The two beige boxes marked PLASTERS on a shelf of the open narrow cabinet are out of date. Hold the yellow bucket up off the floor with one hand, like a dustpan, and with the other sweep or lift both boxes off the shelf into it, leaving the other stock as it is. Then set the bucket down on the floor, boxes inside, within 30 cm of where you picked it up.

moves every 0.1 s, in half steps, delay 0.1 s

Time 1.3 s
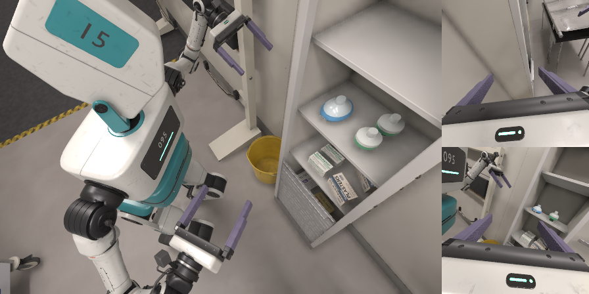C558 R481646301546507588587476456128e396694239 L511635415562550439425512435128e435667468

hold
R500504500 L500504500
R500512500e500512500 L500512500e500512500
R500526500e502526499 L500526500e502526501
R500536500e502538499 L500538500e502538501
R500546500e498542501 L500546500e498544499
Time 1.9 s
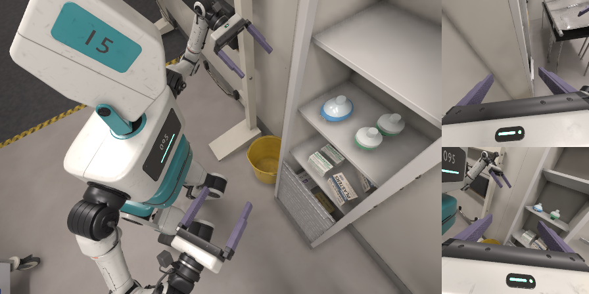C558 R481653301546507588587476456128e396700239 L511642415562550439425512435128e435673468

R500552500e495546505 L500550500e495550496
R500550500e496544505 L500550500e497548497
R500544500e499542502 L500544500e498544499
R500540500e501540498 L500540500e500540500
R500540500e501540498 L500540500e502540501
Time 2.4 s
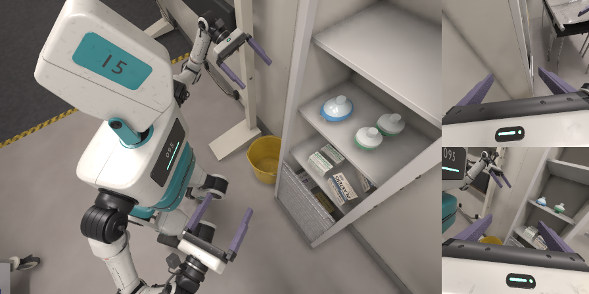C558 R481666301546507588587476456128e395712240 L510655415562550439425512435128e434685468

R500540500e502540499 L500540500e502540501
R500540500e502540499 L500540500e500540500
R500538500e502540499 L500538500e500538500
R500540500e500540500 L500540500e500540500
R500540500e500540500 L500540500e500540500
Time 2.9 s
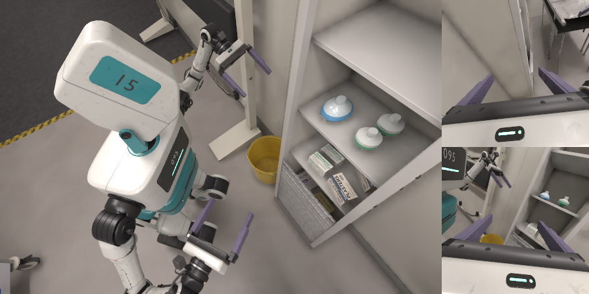C558 R481677301546507588587476456128e395723240 L511666415562550439425512435128e434697468

R500540500e500540500 L500540500e500540500
R500538500e501540498 L500538500e502538501
R500534500e504538495 L500534500e503536503
R500526500e508534492 L500526500e507528506
R500514500e507520496 L500514500
